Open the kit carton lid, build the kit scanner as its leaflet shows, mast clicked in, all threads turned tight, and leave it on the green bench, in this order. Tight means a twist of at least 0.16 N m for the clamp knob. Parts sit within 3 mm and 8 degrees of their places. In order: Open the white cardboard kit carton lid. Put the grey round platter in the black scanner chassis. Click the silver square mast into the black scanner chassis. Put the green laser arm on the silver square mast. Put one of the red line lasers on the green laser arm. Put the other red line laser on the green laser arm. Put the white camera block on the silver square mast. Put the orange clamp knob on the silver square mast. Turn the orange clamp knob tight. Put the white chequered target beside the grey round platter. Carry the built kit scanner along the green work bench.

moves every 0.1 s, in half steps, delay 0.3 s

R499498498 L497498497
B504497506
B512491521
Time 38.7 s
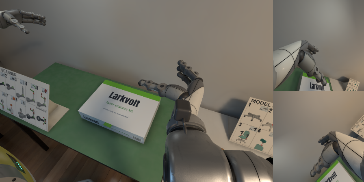C545 R521560320451513586587499550104t509490633i525612635m507613635r489613631e538622211 L387569417594531487485503401104t509510633i525388635m506387635r489387631e267568343

B522484537
R510504503 B527481545
B525482541
L506500501 B517488527
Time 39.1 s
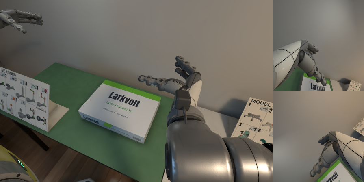C545 R521559329446513583584499555104t509490633i525612635m507613635r489613631e546622222 L382568418595531493491503400104t509510633i525388635m506387635r489387631e268568338

hold
hold
hold
hold
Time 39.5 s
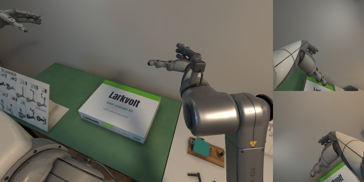C545 R527561345439513578579500561104t509490633i525612635m507613635r489613631e557622238 L381569422595532500500502400104t509510633i525388635m506387635r489387631e270568331

hold
hold
hold
hold
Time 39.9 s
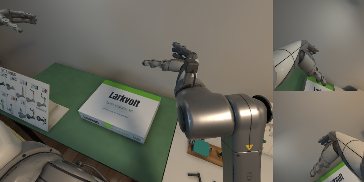C545 R524560343439513578579499561104t509490633i525612635m507613635r489613631e557622238 L378569420595531500500503400104t509510633i525388635m506387635r489387631e270568331

hold
hold
Rm500499500
Ri498500500m499487501r500493501
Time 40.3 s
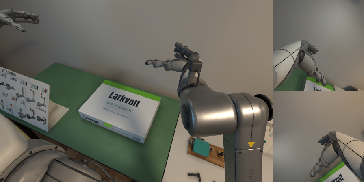C545 R525560343439513578579499561104t509490633i525612635m507613635r489613631e557622238 L379569420595531500500503400104t509510633i525388635m506387635r489387631e270568331

Ri495500500m498454486r499465497
Ri493500499m499443464r500435471
Ri494500499m501454452r500443448
Rm501480464r503471447
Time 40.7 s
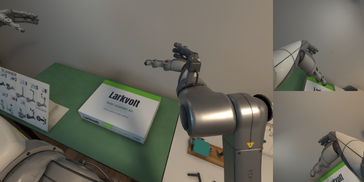C545 R525560343439513578579500561089t509490633i521612635m505579629r488588631e557622238 L379569421595531500500502400104t509510633i525388635m506387635r489387631e270568331

Rr501494473
Rm501498493
Rm501500495r500500496
hold
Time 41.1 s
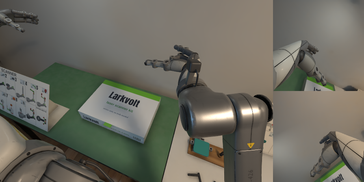C545 R525560343439513578579500561074t509490633i517612634m506547585r489544576e557622238 L378569420595531500500502400104t509510633i525388635m506387635r489387631e270568331

Lr500502500
Lr499521500
Li501500500r499555485
Lr500562458
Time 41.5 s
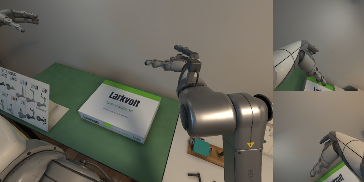C545 R525560343439513578579500561074t509490633i517612634m507547580r489544572e557622238 L379569421595531500500502400104t509510633i525388635m506387635r489387631e270568331

Lr501543444
Lr502515458
hold
Lr501500494
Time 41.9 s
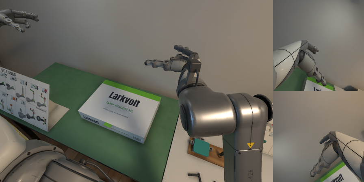C545 R525560343439513578579500561074t509490633i517612634m507547580r489544572e557622238 L379569421595531500500502400104t509510633i526388635m506387635r488455591e270568331

Lr500500498
Rt500502501i499498501 Lt500498501i500501500
R496506498500498504500t501506501i500491502 L497508499501502502500t501494501i500504501m500504500
R493516500501492513500t502509501i500487502 L496524505500506504500t501491501i500507501m500507500
R486532504504486526500t502510500i500487500 L491550512501512509500t502490500i500510500m500510500e506496513
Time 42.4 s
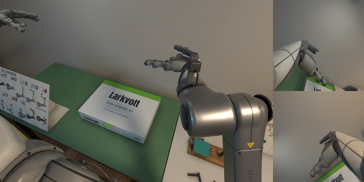C545 R525560343439513578579500561074t509490633i517612634m507547580r489544572e557622238 L379569421595531500500502400104t509510633i526388635m506387635r489457572e270568331

R478548506507480538500t501507500i500490499 L489574516500518512500t501493500i500511500m500511500e508508525
R470564509508474551500i500491500 L490594518499524514500i500509499m500511500e509520534
R464578510508470563500t501502499i500491500 L496610516501526518500t500498499i500509500m500511500e513528544
R457588510508470570500t501506500i500494500 L505620511504528518500t501494500i500510500m500510500
